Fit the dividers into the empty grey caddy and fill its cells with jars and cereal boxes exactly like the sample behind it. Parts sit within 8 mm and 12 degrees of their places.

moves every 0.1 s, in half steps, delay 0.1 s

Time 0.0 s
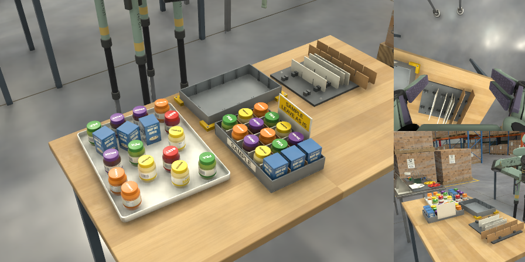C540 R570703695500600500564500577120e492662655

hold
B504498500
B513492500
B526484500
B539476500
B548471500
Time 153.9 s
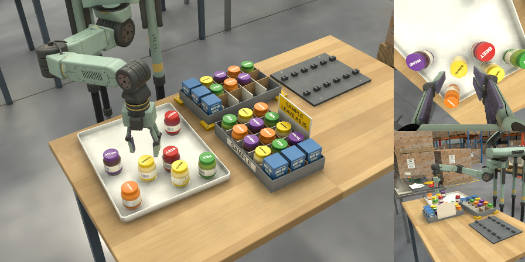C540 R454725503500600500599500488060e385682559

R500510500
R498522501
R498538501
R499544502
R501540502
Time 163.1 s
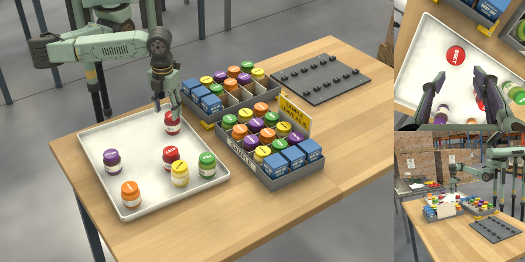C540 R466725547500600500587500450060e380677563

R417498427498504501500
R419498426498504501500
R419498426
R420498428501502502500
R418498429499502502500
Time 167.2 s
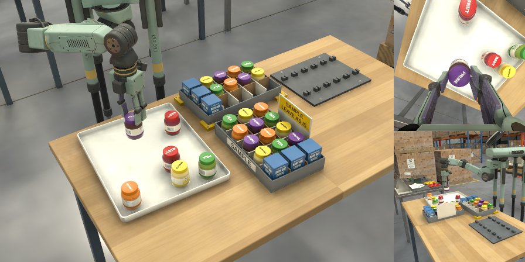C540 R447711528500600500586500449046e369669572

R588492569500494500500
R587492567502492499500
R590492569501492498500
R587492567499492498500
R588492569500490500500
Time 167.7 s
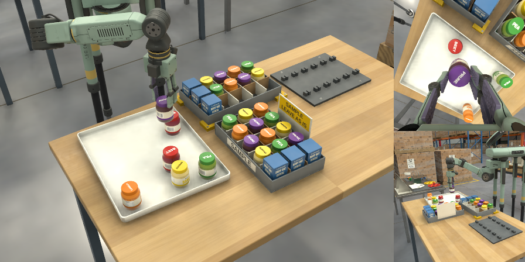C540 R470709545500600500589500454046e382664567

R588492569500490500500e576504468
R590492569502492499500e580510469
R587492567501492498500
R587492567500494500500
R588492569499494498500
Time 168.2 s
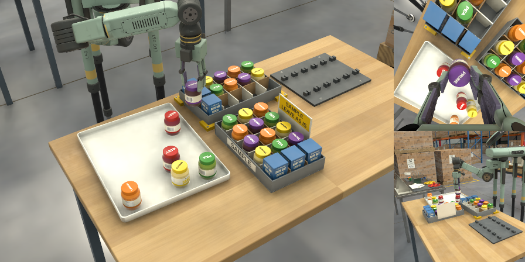C540 R492707563500600500592500461046e401663561

R587492567499494498500e598510487
R585500566e596520487
R582514563
R560538546500498500500
R538556530
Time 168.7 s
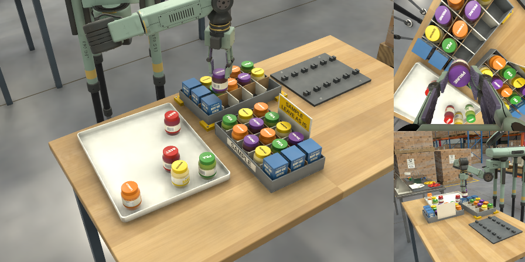C540 R514708580499600500593500464046e425663559

R519562515
R506552505
R500530500
hold
hold
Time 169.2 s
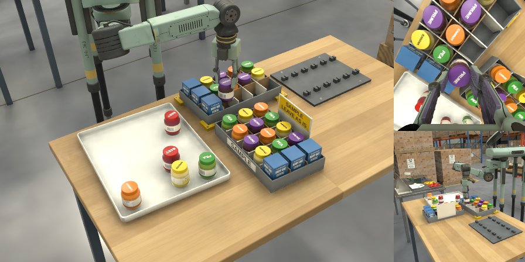C540 R517720583500600500593500464046e431668558

hold
R500510500
R500522500
R500534500
R500538500
R500540500
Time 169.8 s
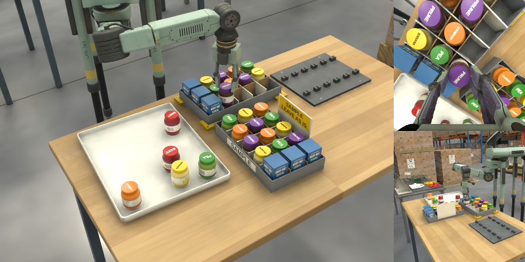C540 R517725583500600500594500465046e431670557

R500540500
R500536500
R500530500
R500516500
R500506500
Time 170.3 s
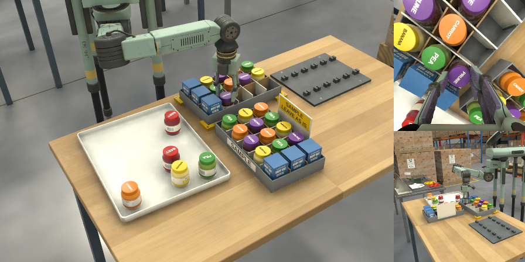C540 R517735583500600500593500464046e431674556

hold
hold
R500500500
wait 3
R500500500500500500510
R500500500500500500505
hold
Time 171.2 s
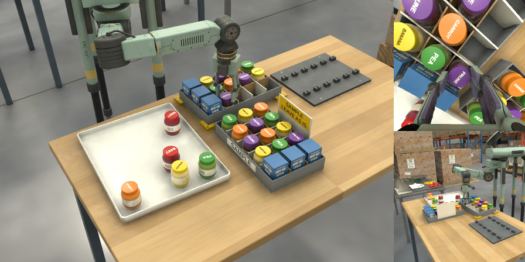C540 R517735583500600500593500465050e431674556

hold
R500494500
R500478500
R498458494
R492438481500504500500
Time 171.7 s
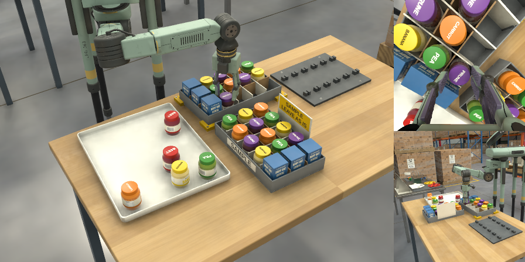C540 R517733583500600500594500465051e431673556

R484432463500510500500
R472450437500514500500
R462474417500518500508
R456494405500526500500
R456504405500532500500
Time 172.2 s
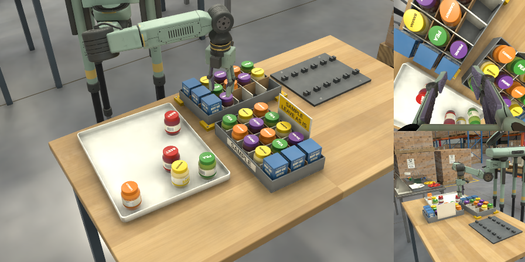C540 R511720568500600500589500454055e424669557

R458508402500536500500
R458506404500540500500
R456506403498548501500
R456506405498552501500
R458506404498552501500
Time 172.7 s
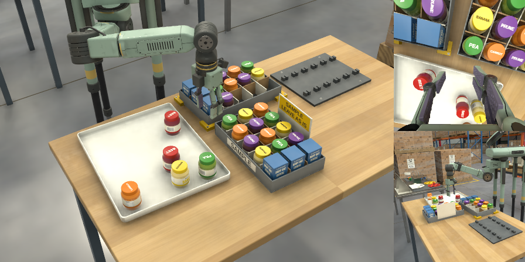C540 R500722543500600500567500425059e412670556

R458506402500550500500
R456506403500546500500
R456506403498540501500
R456506403498534501500
R458506404498528501500
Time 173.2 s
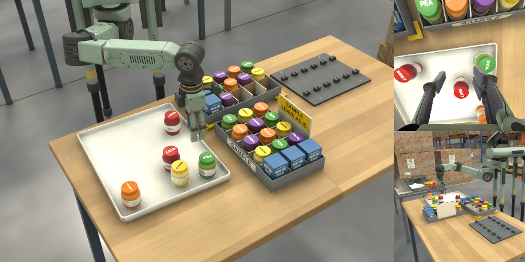C540 R489723518500600500531500405059e408672556

R459506406498522501500
R461506414498518501500
R471504433498510501500
R480502456498506501500
R494502481
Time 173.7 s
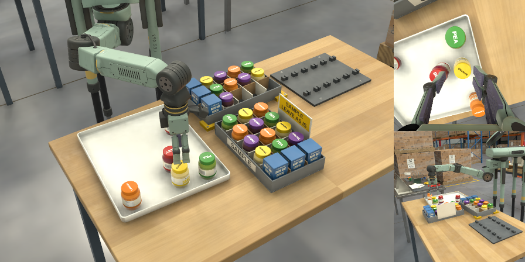C540 R480725498500600500515501401059e411675555

R498500494
hold
hold
R502510499
R502522499
R502538499
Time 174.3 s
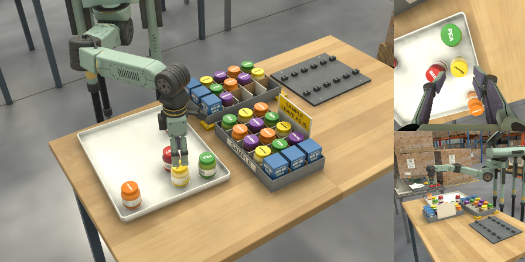C540 R479725496500600500515500401059e411675555

R500544500
R501540502
R500530500499500498481
R500516500
hold
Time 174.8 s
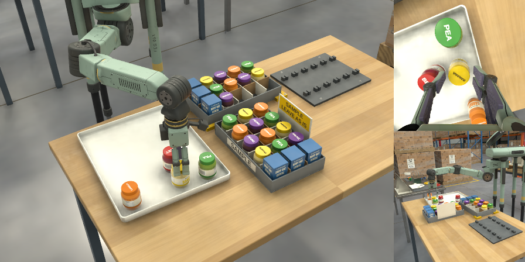C540 R479734496500600500515500401059e410679554

hold
hold
hold
hold
R500500500500500500492
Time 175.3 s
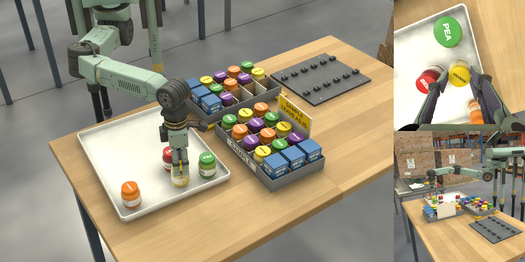C540 R479735496500600500515500401046e410680554

R500496500
R500480500
R500456500
R501426502
R504406507501496502500
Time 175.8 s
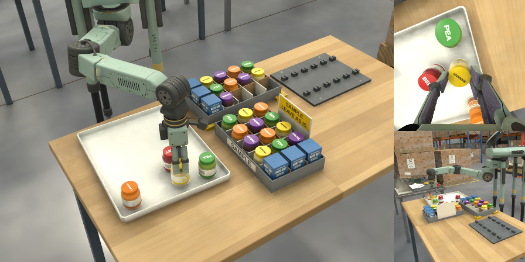C540 R479731496500600500515500401046e410678554

R513406523500484500500
R524422543500472500500
R534450565500454500500
R543476579501442502500
R547494586501432502500
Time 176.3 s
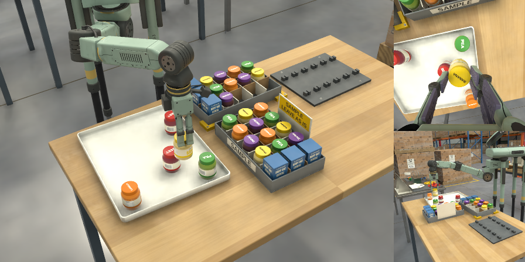C540 R484711504500600499533499406046e412669557

R548498588502430499500
R548498588502430499500
R548500588502430499500
R548500588502432501500
R548500588502430499500
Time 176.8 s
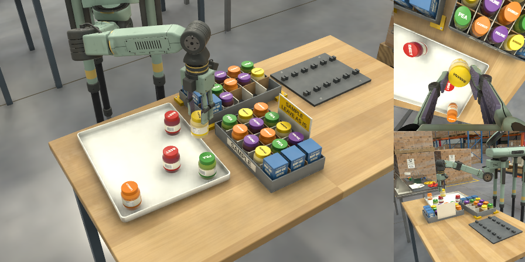C540 R496711526500600499582500442046e413668557

R547500586500430500500
R547500586500430500500
R548498590501430502500
R548498588502432499500
R548498588502430499500
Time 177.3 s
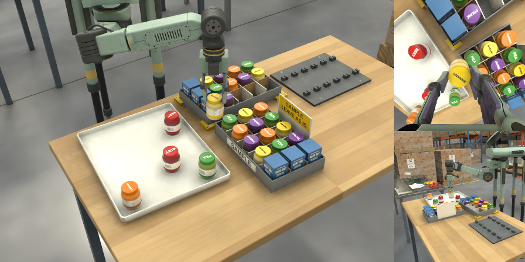C540 R508711549500600499600500501046e420669556

R548500588502430499500
R550500589500430500500
R547500586500432500500
R548500588500430500500
R547502586500430500500
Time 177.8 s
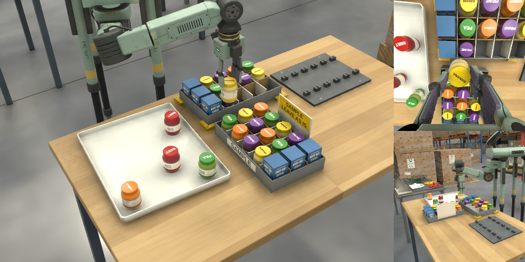C540 R520711571500600500581500559046e434671557

R544516581500434500500
R539534572502442499500
R525544549502458499500
R513544523500474500500
R504526505500488500500
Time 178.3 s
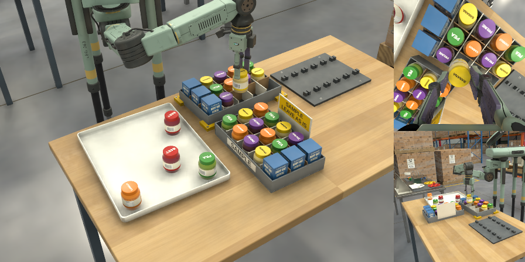C540 R530717590500600500540500592046e448676559

R501512502
hold
hold
R498508501
R498522501
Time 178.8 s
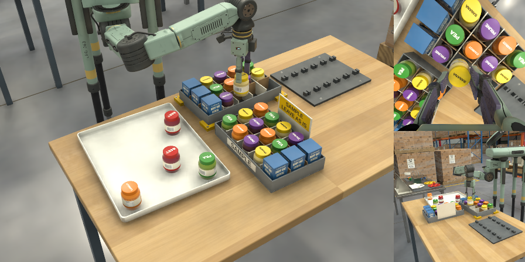C540 R531721591500600500535500594046e448678559

R498534501
R500538500
R500540500
R500540500
R498536501
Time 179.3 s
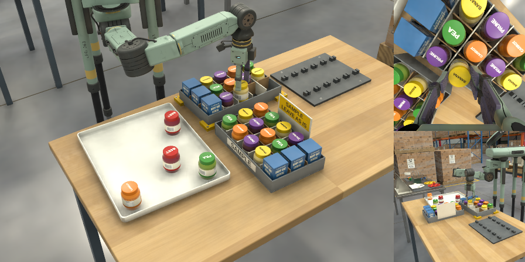C540 R530730591500600500535500594046e448682558

R500530500
R500518500
hold
hold
R500502500500500500510
R500502500500500500505
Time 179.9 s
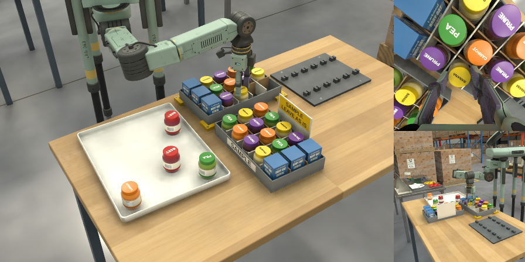C540 R530735591500600500535500594046e447685557

hold
hold
R499490498
R498472494500504500500
R491458478500512500500
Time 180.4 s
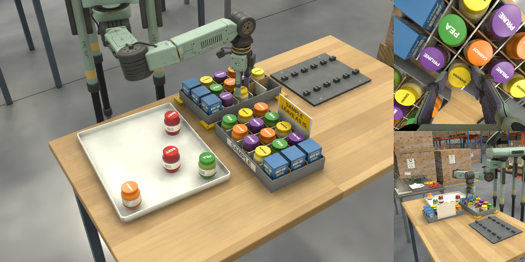C540 R530735591500600500535500594051e447685557

R481452451500522500500
R473462425500530500509
R467478406500540500500
R463492398500548500500
R462498397500556500500
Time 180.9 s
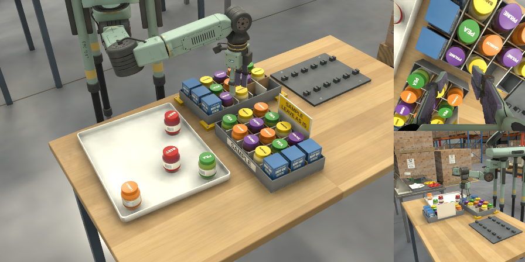C540 R525725577500600500554500584055e439680556

R462500397500562500500
R465500398500564500500
R465500398498566501500
R463498398498566501500
R463498398498566501500
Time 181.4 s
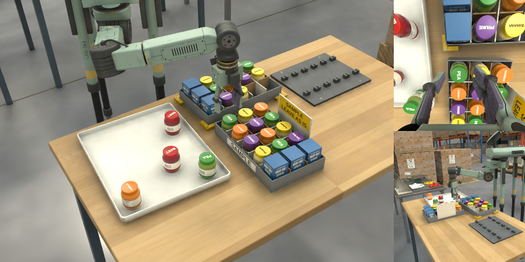C540 R516725551500600500590500544060e427680554

R462500397500566500500
R463500398500560500500
R463500398498552501500
R463498398498544501500
R465500400498534501500
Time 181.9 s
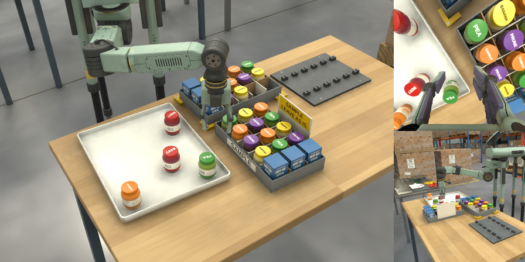C540 R506725524500600501600500490060e422679554

R469500413498524501500
R477500432498516501500
R488500462498508499500
R495500485
R499500496
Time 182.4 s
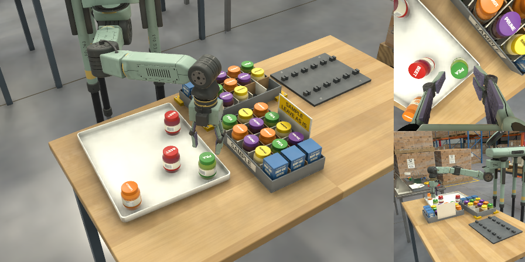C540 R499725505500600500595500470060e425679554

hold
R502500499500500500500
R500500500
hold
R500506500
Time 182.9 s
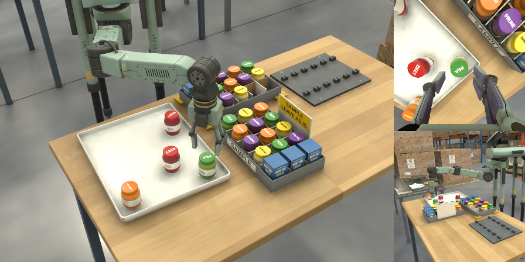C540 R499725504500600500595500469060e425680554

R501516502
R501528502
R500540500
R500542500
R500538500
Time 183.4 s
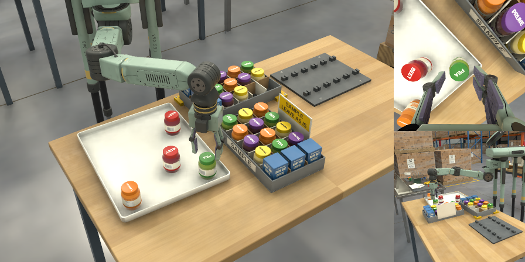C540 R499731504500600500595500470060e424682553

R500524500
hold
hold
R500498500500500500480
hold
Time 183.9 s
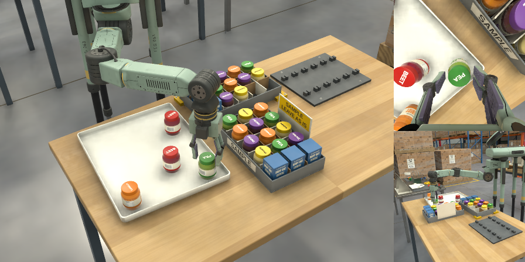C540 R499735504500600500595500470060e423685552

hold
hold
hold
hold
R500498500
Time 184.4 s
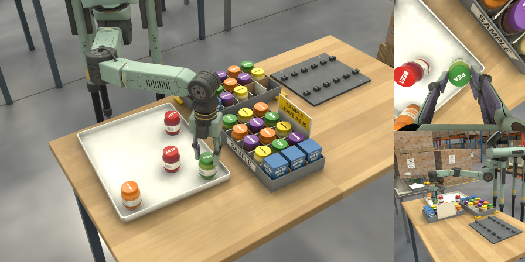C540 R499735504500600500595500469046e423684552

R500482500500500500492
R500460500
R501426502
R502408508
R511404524
R522420544500498500500
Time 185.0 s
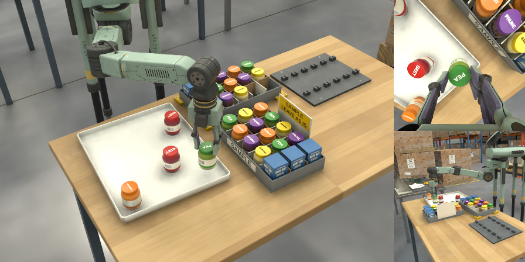C540 R499722505500600500595500470046e425678554

R534450569
R542474590500496500500
R545492599500496500500
R547498599500494500500
R547500599502494499500
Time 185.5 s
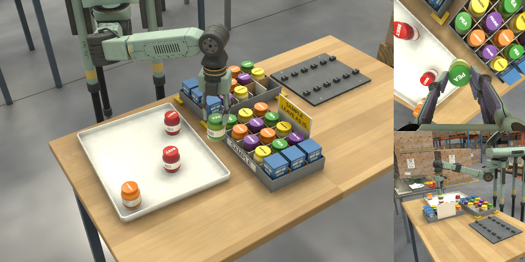C540 R508711523500600499596500472046e426671556

R547500601502494501500
R547500599502492501500
R547500601502490499500
R547500601500490500500
R547498601500492500500
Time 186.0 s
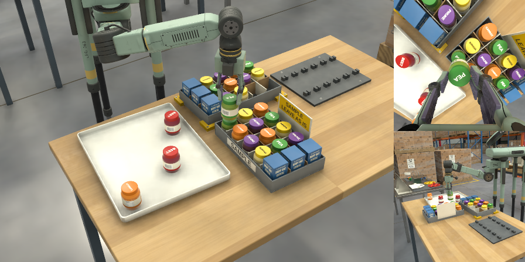C540 R520711548500600500598500478046e432670557

R547498601500492500500
R547498601502492499500
R546498601502492499500
R547500599502492499500
R547500599500494500500
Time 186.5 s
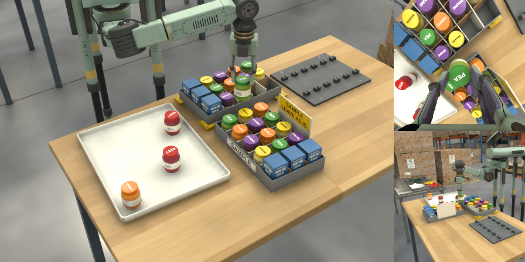C540 R531711573499600500599500485046e444668561

R546504595500494500500
R539518586
R532534572
R522544545501498498500
R511542522
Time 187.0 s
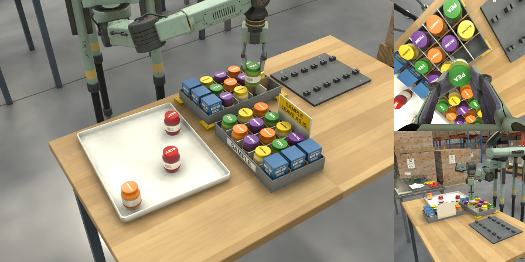C540 R542715596499600500599501489046e458668567

R502528506
R501510502500500500500
hold
hold
R499510498
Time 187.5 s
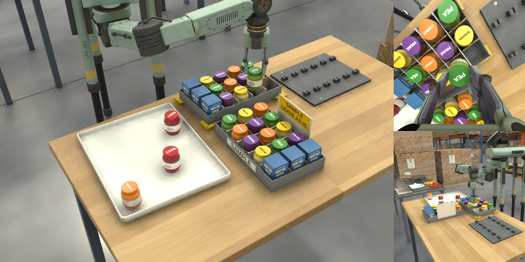C540 R543721599500600500600500490046e460670567

R499522498
R499534498
R499538498
R500540500
R500540500
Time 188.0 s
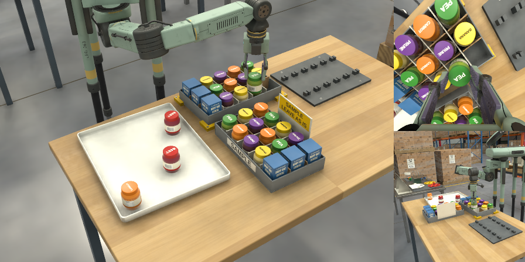C540 R543727599500600500600500490046e460673566

R500536500
R500530500
R499516498
R500506500
R500502500
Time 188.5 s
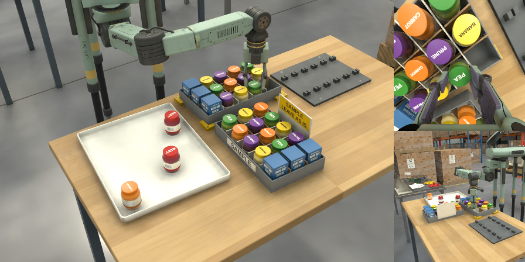C540 R543735599500600500600500490046e460677564

hold
R500500500
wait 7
R500500500500500500510
R500500500500500500505
hold
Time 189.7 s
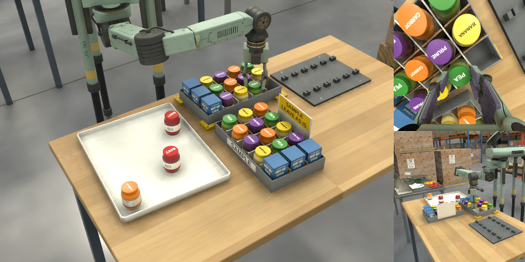C540 R543735599500600500600500490050e460677564

R499488498
R497470497
R486458481
R467460460500500500509
R449472436500502500500
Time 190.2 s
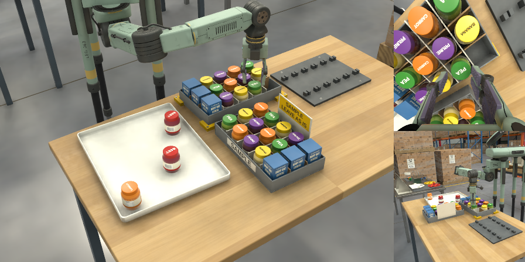C540 R542729596500600500600500490051e459675564

R436486419
R429496411501504502500
R427500411
R424500408500504500500
R427500411500504500500
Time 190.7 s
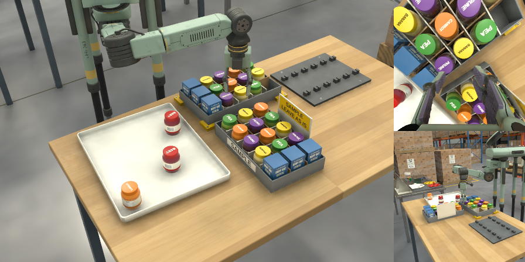C540 R525726576500600500599500488060e439674557

R426498410500506500500
R426498410499506502500
R426498410499508502500
R426500410499508502500
R429500411500508500500
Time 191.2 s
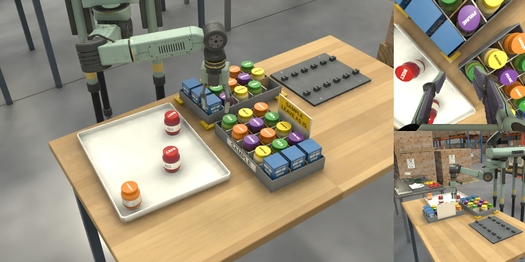C540 R506726552500600500598500482060e418676554

R426500410500508500500
R426498410500510500500
R426498408498510501500
R426498408498508501500
R426500410498508501500
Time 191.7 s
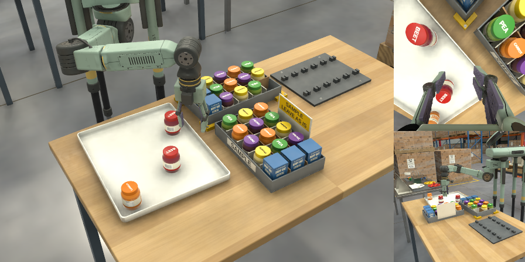C540 R489725531500600500597500475060e403678555

R426500408501508502500
R426498410501506502500
R427498411498506501500
R427498411498506501500
R429500411
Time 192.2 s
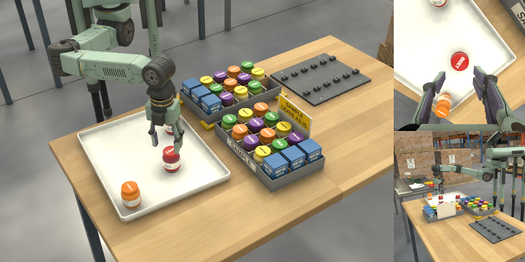C540 R468725506500600500595500469060e395679556

R426500408498504501500
R426500408
R429498411498502501500
R439498423
R455500441
